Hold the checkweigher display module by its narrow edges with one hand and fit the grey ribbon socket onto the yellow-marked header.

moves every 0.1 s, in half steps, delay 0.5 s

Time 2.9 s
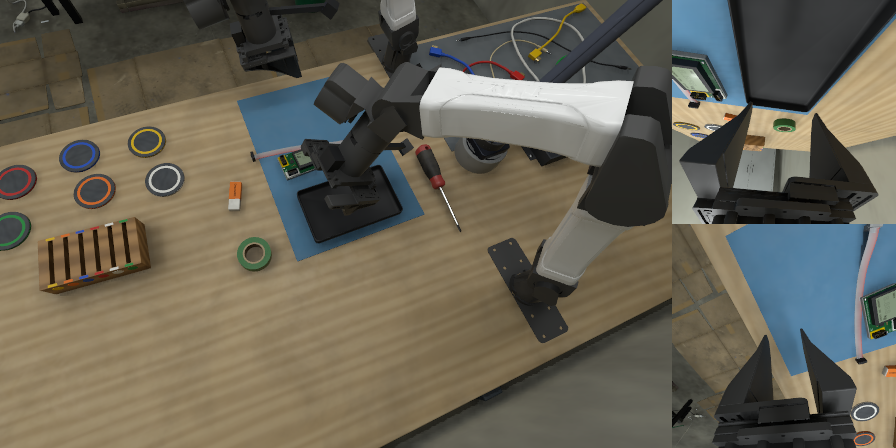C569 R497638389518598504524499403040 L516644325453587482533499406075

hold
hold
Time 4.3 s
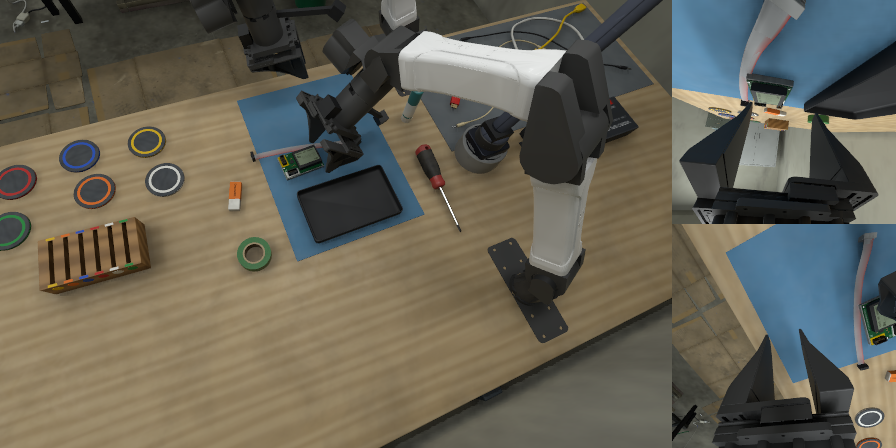C569 R500638389520598504521500402037 L508647347437573474538500407075

L495538502502504496500
hold
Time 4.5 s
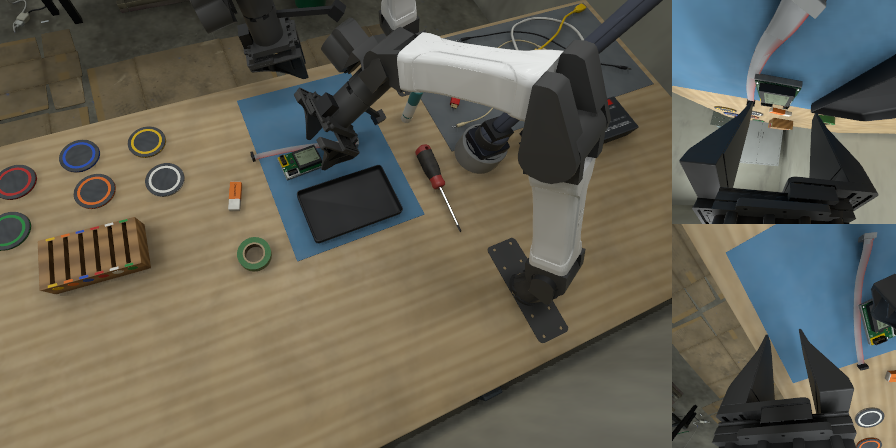C569 R500638389520598504521500402037 L506648349434572477535502406075

L497534501502502496500
L498534504502500496490
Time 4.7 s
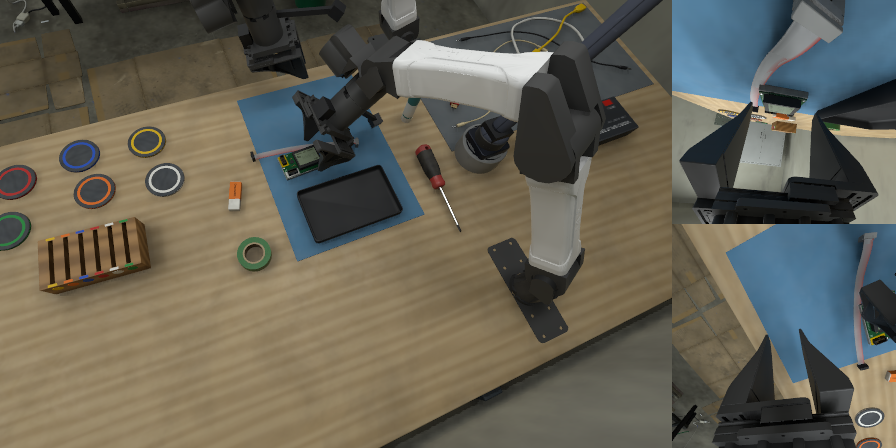C569 R500638389520598504521500402037 L505652350434572478533502406075

L508526512503498493500
L520520514501496487500
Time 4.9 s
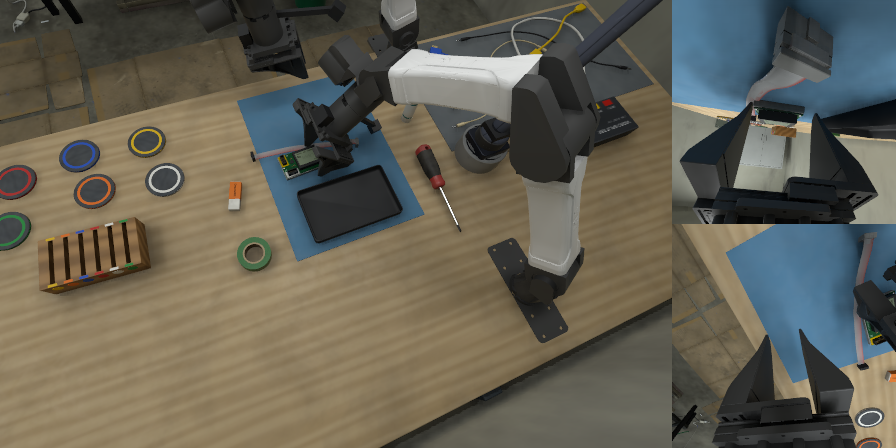C569 R500638389520598504521500402037 L505655349434572479532501405075

L521516516501494487500
L520516514501496487500
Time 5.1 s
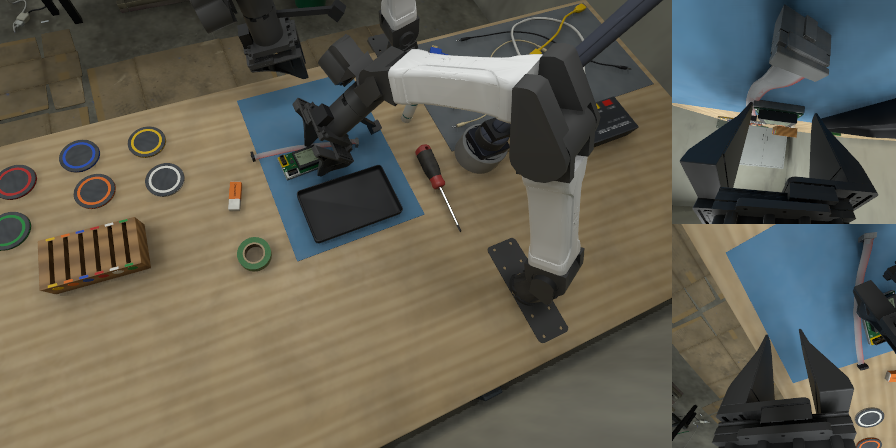C569 R500638389520598504521500402037 L505655349434572479532501405075

hold
hold
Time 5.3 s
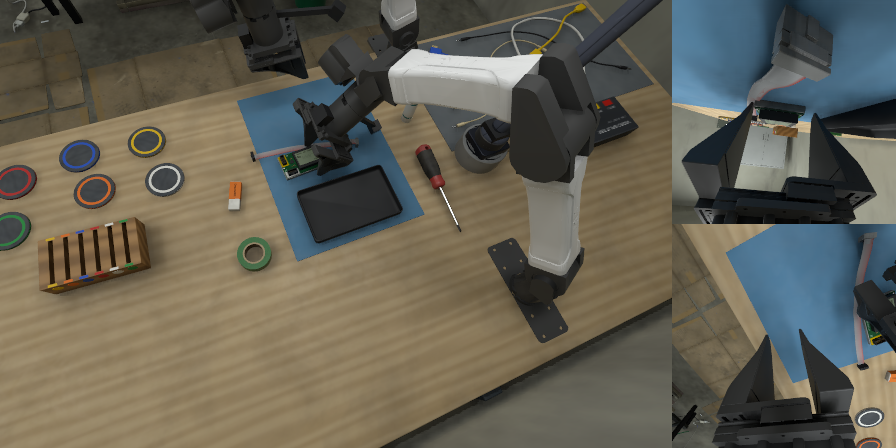C569 R500638389520598504521500402037 L505655350433572480531503405064

L514518508
L514518508500502491484
